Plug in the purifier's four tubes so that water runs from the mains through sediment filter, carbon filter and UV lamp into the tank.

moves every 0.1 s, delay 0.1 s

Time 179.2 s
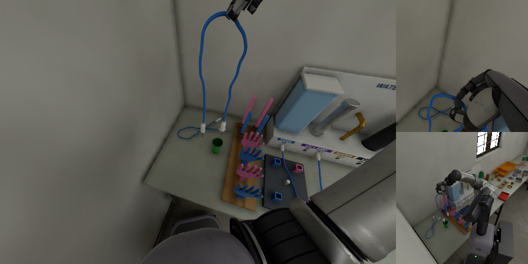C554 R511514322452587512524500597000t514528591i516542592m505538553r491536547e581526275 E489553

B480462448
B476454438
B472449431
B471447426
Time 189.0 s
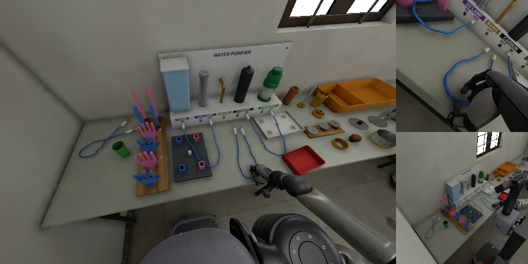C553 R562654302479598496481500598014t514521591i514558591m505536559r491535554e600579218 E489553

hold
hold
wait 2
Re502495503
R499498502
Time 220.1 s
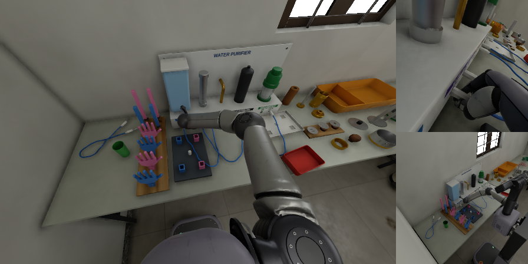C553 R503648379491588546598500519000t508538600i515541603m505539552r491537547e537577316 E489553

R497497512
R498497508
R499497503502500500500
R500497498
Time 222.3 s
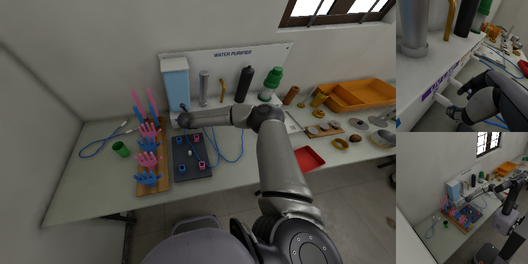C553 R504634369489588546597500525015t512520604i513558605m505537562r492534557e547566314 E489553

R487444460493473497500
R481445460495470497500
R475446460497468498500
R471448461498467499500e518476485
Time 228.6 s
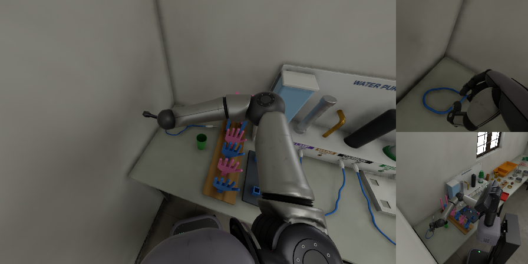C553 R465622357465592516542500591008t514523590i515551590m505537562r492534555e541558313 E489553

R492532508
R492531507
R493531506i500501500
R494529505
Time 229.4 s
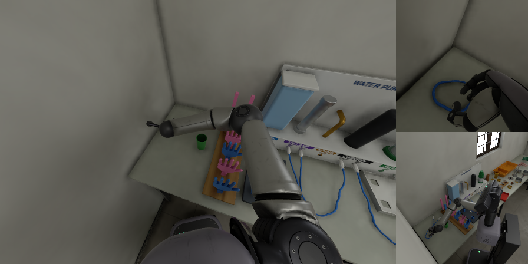C553 R461641362464592516541500591009t514524591i515555592m505537562r492534556e533569315 E489553

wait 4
R500499499
hold
R501500500
hold
hold
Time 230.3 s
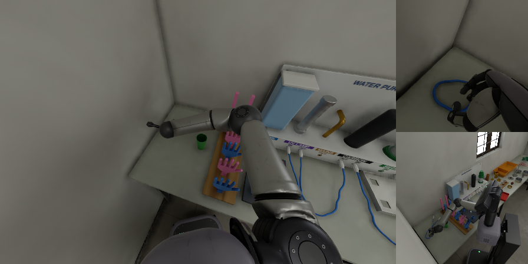C553 R461642362464592516541500591009t514524591i515555592m505537562r492534556e532570315 E489553

R500499499
hold
R499500499
R497504500
R495510500
R491519501501501500500
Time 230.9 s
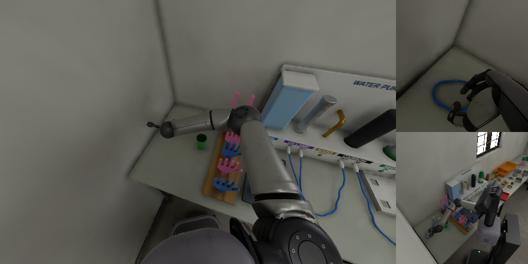C553 R460642363464592516542500591009t514524591i515555592m505537562r492534556e532570315 E489553

R489525502
R488525503
R490523503
R492518502
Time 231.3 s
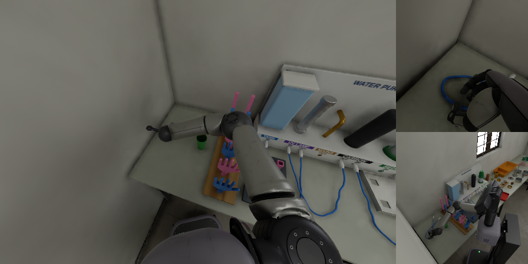C553 R457650364465592517542500591009t514524591i515555592m505537562r492534556e527575314 E489553

R494514502
R496508500
R498504500
hold
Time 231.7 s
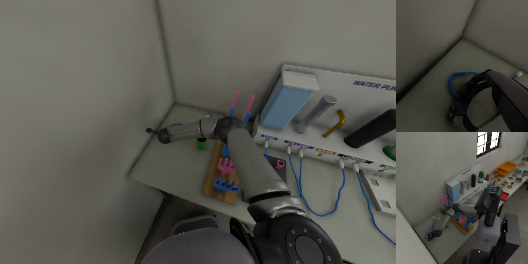C553 R455655364464592517542500591008t514524590i515555592m505537562r492534556e524579313 E489553

hold
hold
Rt500504500i500495500
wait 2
Ri501495500
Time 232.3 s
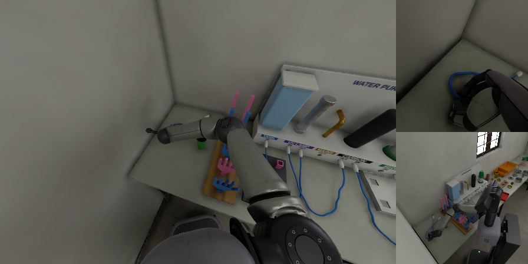C553 R455655365464592517542500591005t515526590i515551591m505537562r492534556e523579313 E489553

hold
Rt500497500i501495500
Ri500495500
hold
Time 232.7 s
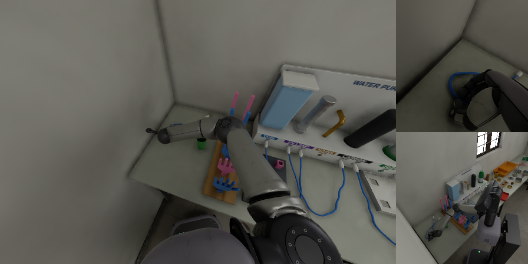C553 R455655365464592517542500591001t515528590i516547591m505537562r492534556e523579313 E489553

Ri500496500
Ri501496500
Ri501496499
Rt500500501i500499500
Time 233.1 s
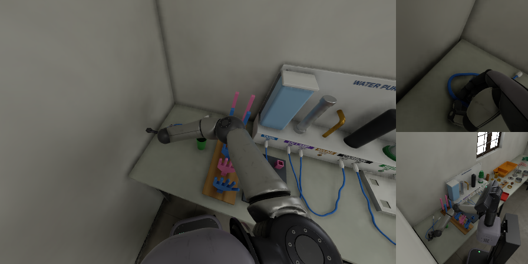C553 R455655365464592517542499591001t515526590i516542591m505537562r492534556e523579313 E489553

Rt500503500i500498498m500500499r500500498
Rt500504500i501497498m500500497
Rt500504499r500500497
Rt500504499i501496497m500500497
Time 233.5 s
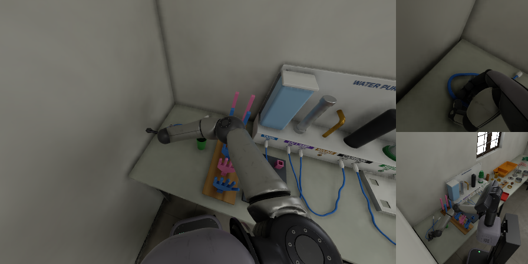C553 R455655365464592517542500591000t515527590i517542591m505537561r492534554e523579313 E489553

Ri500495497m500500497r500500498
Rr500500498
Rm500500497r500500498
Rt499504499r500500498
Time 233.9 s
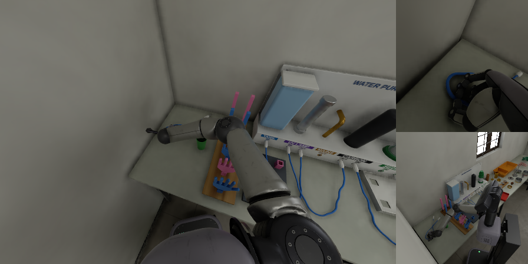C553 R455655365464592517542500591000t516527590i520541591m505537557r492534552e523579313 E489553

R499499499m500500498r500500498
R499495499m500501498r500501498e504499500
R499492499e503499501
R500489500t499504499i497497498
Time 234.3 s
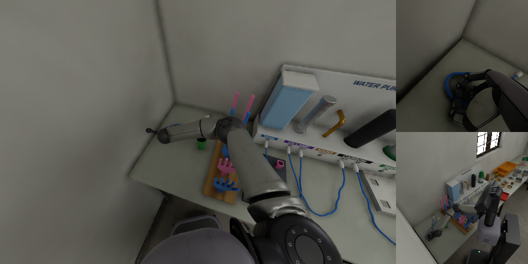C553 R455654364464592517542500591000t516527590i520540591m505537555r492534549e523579313 E489553

R500487499t499503499m500500501r500501500
R500486499m500499502r500500501
R500488499
hold
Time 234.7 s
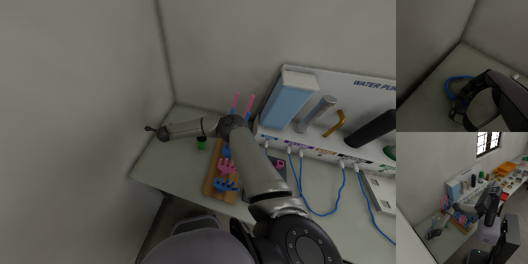C553 R455650364464592517542500591000t515527590i516541592m505537555r492535549e525577314 E489553

Rm500500501r500500501
hold
Rm500500501
hold
R500498499t500504499i501495497
R501495499t500505498i501495496m500500499r500500499
R502491500t500506498i501494496m500501498
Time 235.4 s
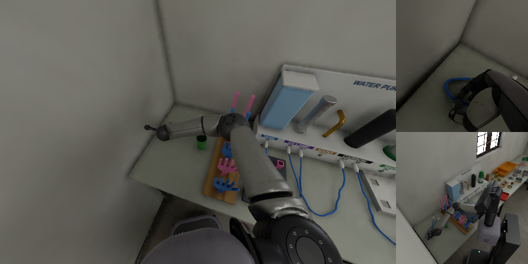C553 R455649364464592517542500591000t515527590i516541592m506537557r492535550e525576314 E489553

R504483501500499500500r500501498
R507474502500498500500m500501498
R510464503500497500500
R513456504500497501500r500500499
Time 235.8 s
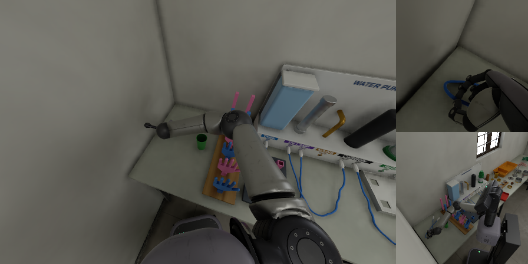C553 R456645365464592517542500591000t515527590i518541592m506538555r492536549e528573314 E489553

R515450505500497501500
R516446505500497501500
R516444505500497501500e526473497
R516444504500497501500
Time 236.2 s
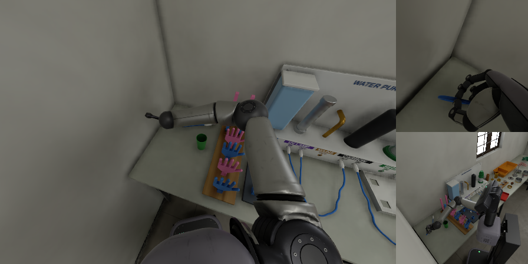C553 R461629367463592515538500592000t515527590i518541592m506538554r492536548e535563314 E489553

R515445504500496501500
R515445504
R513445504501496501500
R512446503
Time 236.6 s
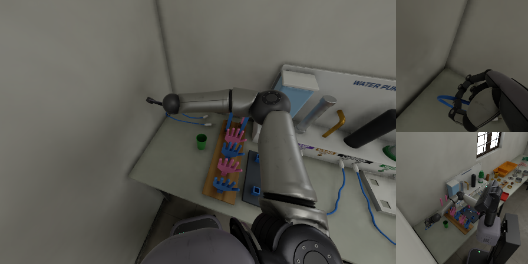C553 R466611368461591514535500594000t515527590i518541592m506538554r492536548e544555312 E489553

R510447501501496501500
R509448500
R507449499500496501500e511485492
R506449498500497501500e509487493
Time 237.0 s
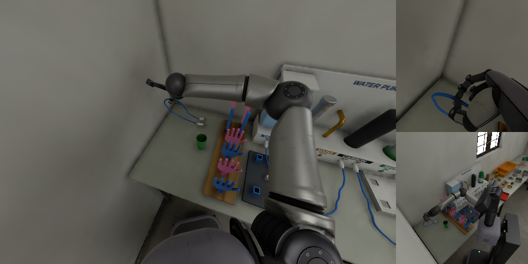C553 R470593369460591513531500595000t515527590i518541592m506538554r492536548e549547309 E489553

R505450498500497501500
R505451498500497501500
R504451497500497501500
R504451497501496501500
